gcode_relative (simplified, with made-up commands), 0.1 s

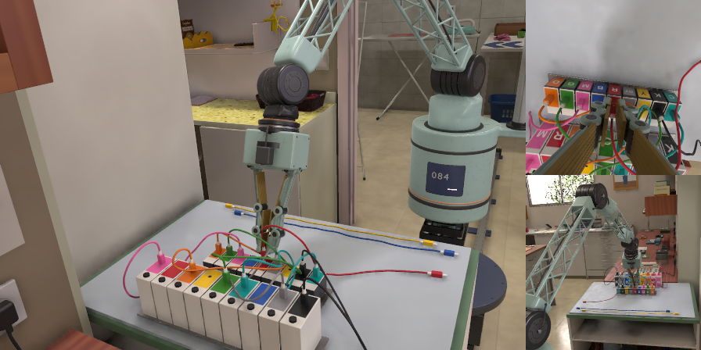R 972 -254 101, 35 1 -94, 0 100 1, 10. Base. Camera 1692 170 597, -80 -47 -38, -48 87 -7

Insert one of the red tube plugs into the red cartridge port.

G91 G1 X0.0 Y0.2 Z-2.6 A0.0 B0.0 C0.0 S0.3
